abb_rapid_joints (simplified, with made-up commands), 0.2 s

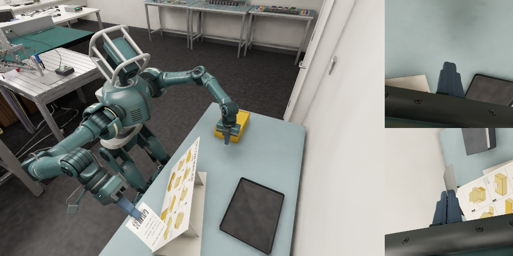R joints 143 79 -113 85 -88 71 -85, 517 -525 369, 76 0 -66, -66 0 -76, 0. L joints 109 8 -117 55 -62 81 -49, 589 73 150, 3 -1 -100, 100 0 3, 0. Torso joints 322. Base. Camera 788 -699 926, -35 67 -66, 89 45 -1
T_ROB_R: MoveAbsJ [143.4,79.4,-113.2,85.1,-87.6,71.3,-84.9], v10, fine, tool0;
T_ROB_R: g_MoveTo 0.0;
T_ROB_L: MoveAbsJ [108.8,8.2,-116.7,55.3,-61.7,81.0,-49.0], v10, fine, tool0;
T_ROB_L: g_MoveTo 0.0;
Set_torso [322.1];
Set_base [0.0,0.0,0.0];

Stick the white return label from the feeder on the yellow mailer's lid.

T_ROB_R: MoveAbsJ [146.3,77.2,-113.1,94.1,-89.8,72.8,-73.2], v400, fine, tool0;
T_ROB_R: g_MoveTo 0.3;
T_ROB_L: MoveAbsJ [108.7,8.2,-116.7,55.4,-61.7,80.8,-48.9], v10, fine, tool0;
Set_torso [323.9];
Set_base [0.0,0.1,0.0];
